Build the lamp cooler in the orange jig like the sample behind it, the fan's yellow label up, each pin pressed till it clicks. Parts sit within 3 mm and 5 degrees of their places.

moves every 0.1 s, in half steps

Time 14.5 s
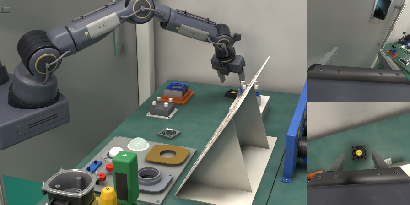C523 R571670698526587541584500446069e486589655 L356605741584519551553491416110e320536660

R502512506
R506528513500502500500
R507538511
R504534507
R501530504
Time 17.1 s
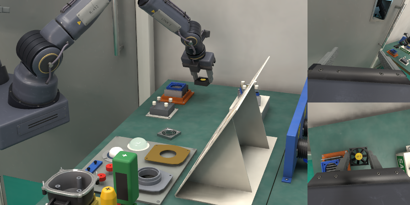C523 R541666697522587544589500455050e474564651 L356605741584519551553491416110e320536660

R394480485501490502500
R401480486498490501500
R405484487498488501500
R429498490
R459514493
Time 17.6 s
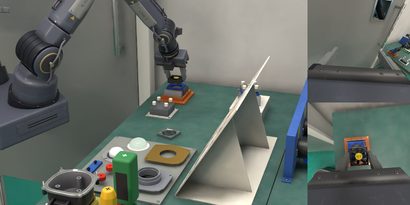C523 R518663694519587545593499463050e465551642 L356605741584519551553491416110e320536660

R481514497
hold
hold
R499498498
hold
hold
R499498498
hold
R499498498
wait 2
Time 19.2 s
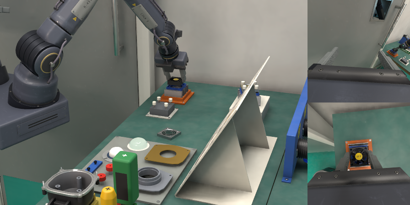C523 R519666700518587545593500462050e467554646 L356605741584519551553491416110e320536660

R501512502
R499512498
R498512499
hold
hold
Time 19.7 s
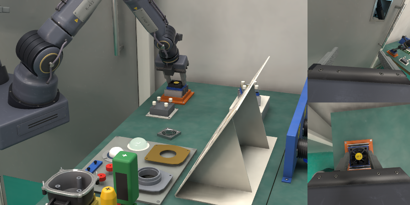C523 R519669700519587545593500462050e469556646 L356605741584519551553491416110e320536660

R500500500500500500514
hold
hold
R498500499
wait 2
R499496498
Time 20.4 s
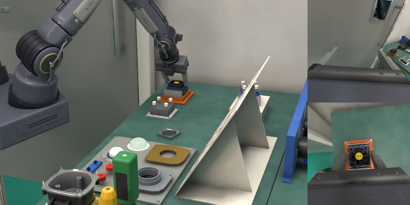C523 R519670700519587545593500462064e469556646 L356605741584519551553491416110e320536660

R499478498
R498460492500500500512
R492460465500504500500
R489470430498508501500
R487490406498510501500
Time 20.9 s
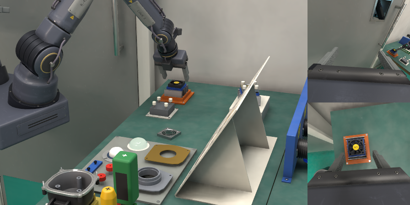C523 R518662690520588544591499459076e464550641 L356605741584519551553491416110e320536660

R485506398499510502500
R486512396499510502500
R486514394498510501500
R484514397498510501500
R484514397499510502500
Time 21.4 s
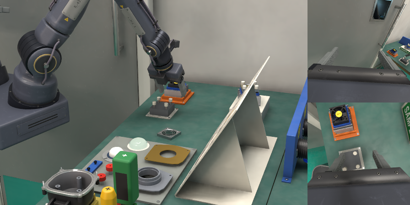C523 R514666662523588541587500450076e464547623 L356605741584519551553491416110e320536660

R484514397497510503500
R484514395496510501500
R485512398498510501500
R487512398498510501500
R486514396499510502500
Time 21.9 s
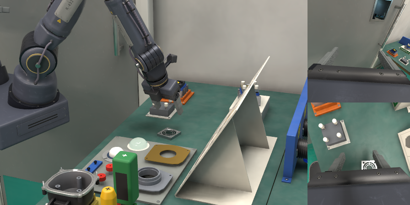C523 R510669633526589537582500442076e461546609 L356605741584519551553491416110e320536660

R487512406499508502500
R488510425498508501500
R492506448498506501500
R495504474
R498502492
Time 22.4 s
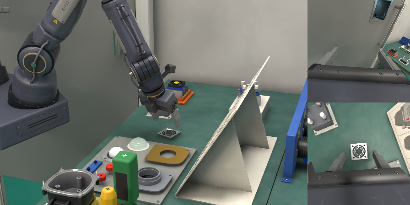C523 R508672618527590534578500438076e461547604 L356605741584519551553491416110e320536660

hold
hold
R498498501
hold
R499498502
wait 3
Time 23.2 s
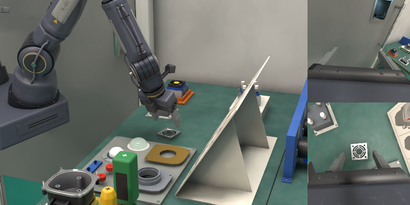C523 R508672619527590534578500438076e461547604 L356605741584519551553491416110e320536660

R504514507
R508528512
R509534512e528526488
R506532509
R503530503
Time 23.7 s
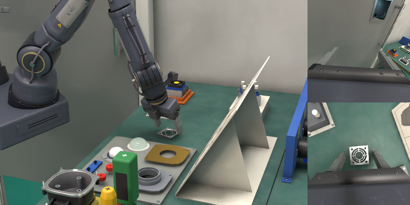C523 R510679621527590534579500438076e466552602 L356605741584519551553491416110e320536660

R501526502
R498514501
R498502501
hold
R498498501500500500471
R500500500
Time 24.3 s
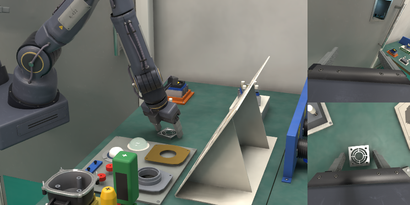C523 R510682621527590534579500438076e469555600 L356605741584519551553491416110e320536660

hold
hold
hold
hold
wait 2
R499474502
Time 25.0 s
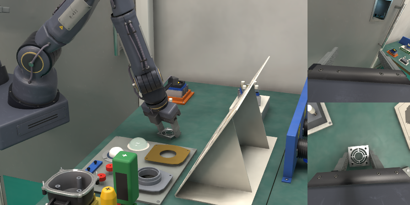C523 R510682621527590534579500438055e469555600 L356605741584519551553491416110e320536660

R498450509
R502436537500496500500
R504436567500492500500
R506454592498490501500
R508474606500488500500
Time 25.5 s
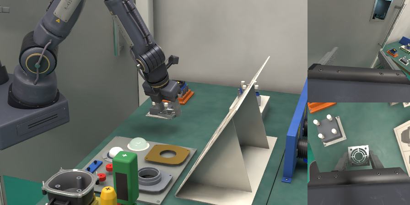C523 R511668634525590535582500442055e461546610 L356605741584519551553491416110e320536660

R510484611500488500500
R508484612500488500500
R507484610499486498500
R507484610502486499500
R507484610502488499500
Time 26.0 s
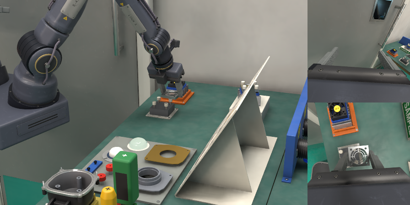C523 R514664664520590538588500453055e462546625 L356605741584519551553491416110e320536660

R508482612500488500500
R509482608500488500500
R507486602500488500500
R504502576501492498500
R502514547501496498500
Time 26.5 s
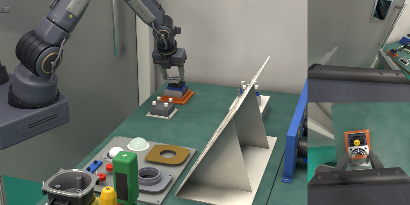C523 R516662691516590539593500462055e462549643 L356605741584519551553491416110e320536660

R501512520
hold
hold
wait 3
R499498498
hold
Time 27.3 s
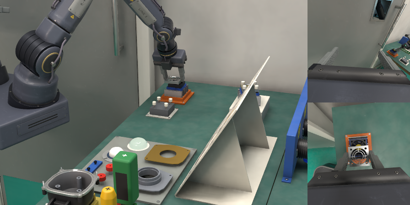C523 R516663694517590540593500462055e463550645 L356605741584519551553491416110e320536660

R499498498
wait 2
R504500515
R510504530
R510508528
R507510519
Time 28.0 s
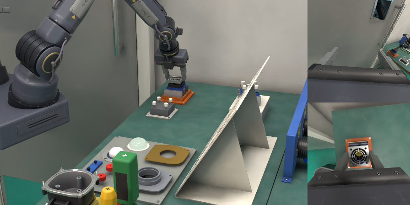C523 R518665699517590540593500462055e464553649 L356605741584519551553491416110e320536660

R502510508
R501512502
R498514499
R498512499
R498506499
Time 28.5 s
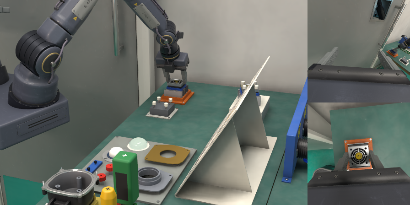C523 R519668700517590540593500462055e466555650 L356605741584519551553491416110e320536660

hold
hold
R500500500500500500515
hold
R498500499
hold
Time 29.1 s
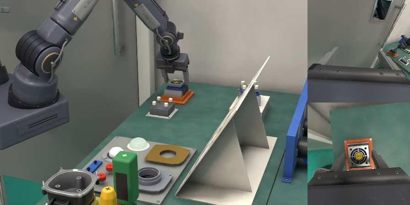C523 R519669700516590540593500462070e467556650 L356605741584519551553491416110e320536660

hold
hold
R499486498
R499464496
R490456478500500500460
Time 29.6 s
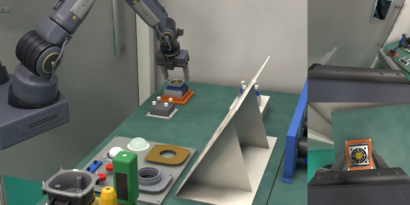C523 R519664699517590540593500462070e465554650 L356605741584519551553491416110e320536660

R476466442500500500460
R467482416500500500460
R461498401
R458510400500500500468
R458512400
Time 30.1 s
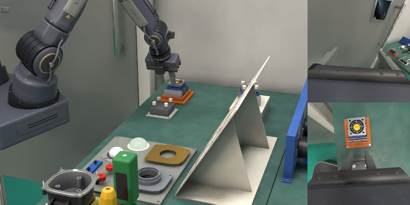C523 R509662676517590540593499462030e461545633 L356605741584519551553491416110e320536660

R460512399
R461510403
R465510418
R473508441499498502500
R484504463
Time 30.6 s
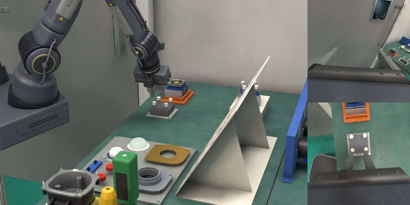C523 R501665655516590540593500463027e458543616 L356605741584519551553491416110e320536660

R494500485
hold
hold
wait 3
R499500502
hold
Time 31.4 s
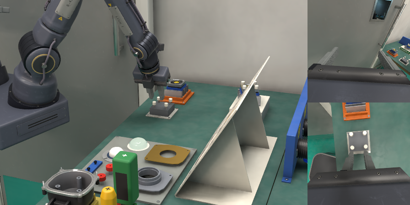C523 R500665654516590540593500463027e458543615 L356605741584519551553491416110e320536660

R500500500
hold
hold
R493504519
R489510536
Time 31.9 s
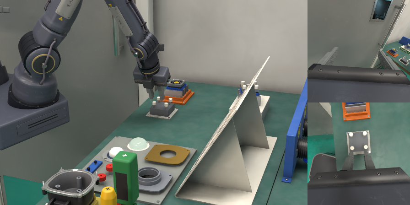C523 R500666655516590540593500463027e458543616 L356605741584519551553491416110e320536660

R488516541
R488522532
R493526519
R497526505502502499473
R500516500
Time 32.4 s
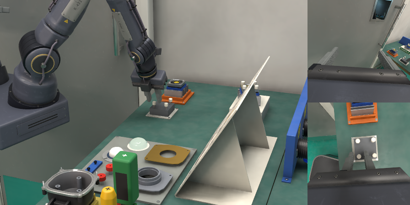C523 R498672662516590540593500463027e464548617 L356605741584519551553491416110e320536660

R499508498
R498500501
hold
hold
hold
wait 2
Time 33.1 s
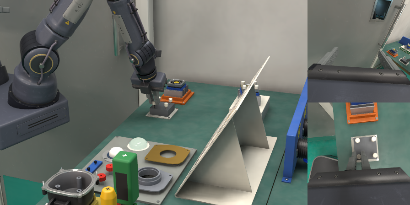C523 R498673662516590540593500462012e466549616 L356605741584519551553491416110e320536660

R498476501
R501448502
R504424515
R511418534
R524440564
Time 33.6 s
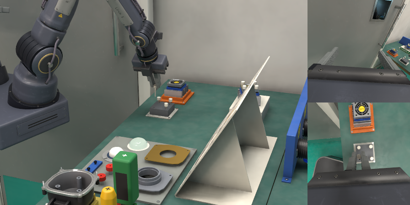C523 R500657667516590540593500462012e453540621 L356605741584519551553491416110e320536660

R535472590
R541490605
R542496607
R538496602
R534496594
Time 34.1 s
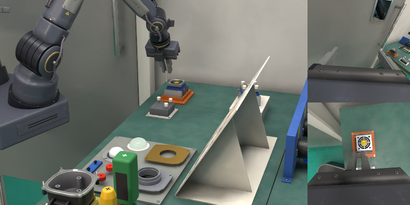C523 R511655695516590540593500462012e456544641 L356605741584519551553491416110e320536660

R529496575
R520498551
R509498526
hold
hold
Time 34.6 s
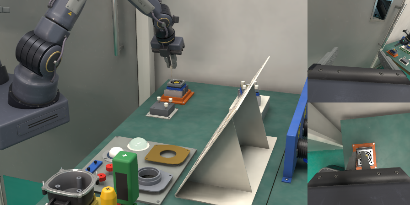C523 R515655704516590540593500462012e457548651 L356605741584519551553491416110e320536660

hold
hold
hold
R499498496
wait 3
R503504510501500498500
